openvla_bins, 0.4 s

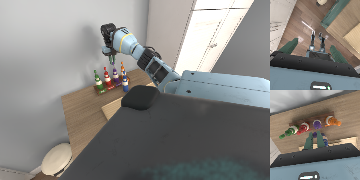R -168 -208 704, -8 66 74, 81 -39 43, 13. L -318 144 58, 0 74 67, 50 -58 65, 110. Base. Head -60 42. Camera 1420, 0 -74 -67

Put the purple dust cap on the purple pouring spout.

129 114 131 128 128 128 0 128 128 128 128 128 128 255 128 128 128 128 128
